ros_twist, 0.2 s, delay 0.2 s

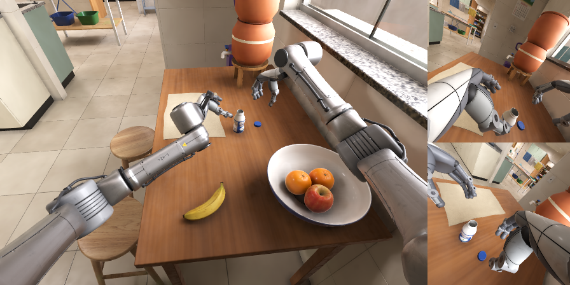R 833 -277 146, 0 0 -100, 84 54 0, 54, tips 13 16 134, 25 86 135, 7 86 135, -11 86 132. L 798 -114 145, 30 -81 -50, -94 -35 0, 79, tips 11 -3 134, 25 -98 135, 7 -98 135, -12 -99 131. Camera 139 -10 603, 71 -7 -70, -10 -100 0

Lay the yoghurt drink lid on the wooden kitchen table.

finished: true
